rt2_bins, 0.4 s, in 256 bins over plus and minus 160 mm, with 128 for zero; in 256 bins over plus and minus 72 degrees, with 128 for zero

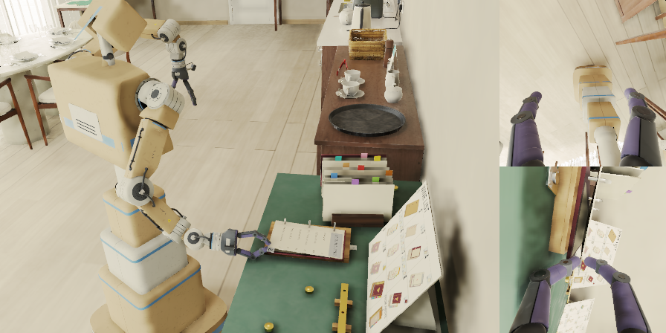R 89 -619 49, 62 -78 -11, 18 1 98, 5, tips 0 -12 145, 0 10 146. L 394 111 304, 0 0 -100, 0 -100 0, 126, tips 0 75 146, 0 -74 147. Base. Camera -790 -1430 1007, 63 61 -48, 68 -73 -6

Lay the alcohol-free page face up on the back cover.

0 140 140 143 117 142 129 236 128 130 127 128 130 128 128 128 128 128 128 128 0 128 128 128 128 128 128 128 128 128
